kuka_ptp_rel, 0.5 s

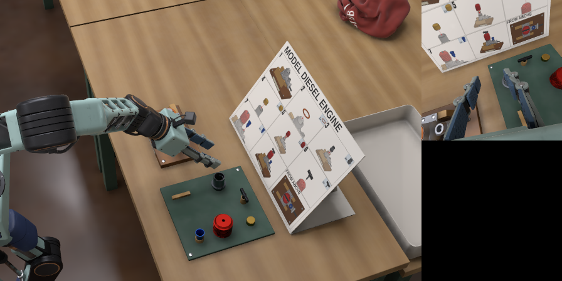R joints 43 48 60 126 50 -38 107, 605 67 112, 69 7 -72, 10 -100 0, 53. Torso joints 399. Base. Camera 366 -933 1382, 15 63 -76, 98 -18 5

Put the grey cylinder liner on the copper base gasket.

PTP_REL {A1 1.22, A2 4.37, A3 -2.63, A4 -2.22, A5 -5.36, A6 -1.20, A7 1.61}
